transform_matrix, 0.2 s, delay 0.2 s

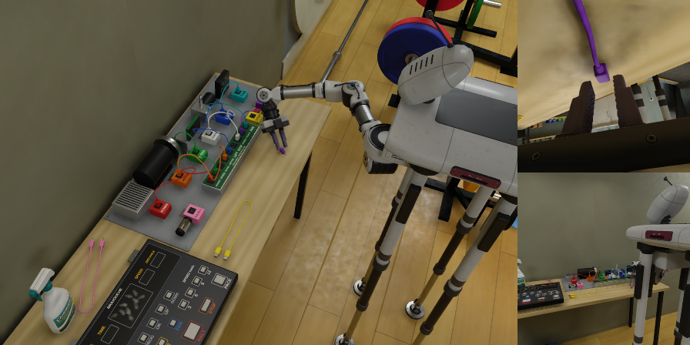R 649 -142 880, -56 44 -71, -62 -78 0, 23. Base. Camera 209 1309 2415, 23 -62 -75, -92 -39 4
matrix: 0.553 -0.620 -0.556 0.649 -0.441 -0.784 0.436 -0.142 -0.707 0.004 -0.707 0.880; gripper: 0.023
base: 0.000 0.000 0.000

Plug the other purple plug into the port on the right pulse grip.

matrix: 0.553 -0.620 -0.556 0.647 -0.441 -0.784 0.437 -0.140 -0.707 0.003 -0.707 0.870
